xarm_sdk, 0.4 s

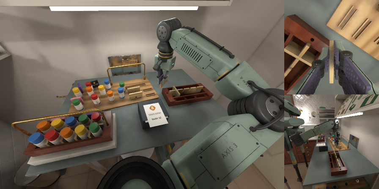R 665 -183 109, 9 -6 -99, 72 69 2, 7. Base. Head -8 43. Camera 238 -11 420, 72 -10 -68, -13 -99 0
arm.set_servo_cartesian([664.9, -182.8, 108.6, 179.0, 6.1, 133.8])
arm.set_gripper_position(50)
base.move(0.0, 0.0, 0.0)
head.move(-7.7, 43.1)

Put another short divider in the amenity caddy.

arm.set_servo_cartesian([644.6, -227.4, 116.9, 182.1, 9.4, 151.5])
arm.set_gripper_position(2)
base.move(0.0, -0.1, 0.0)
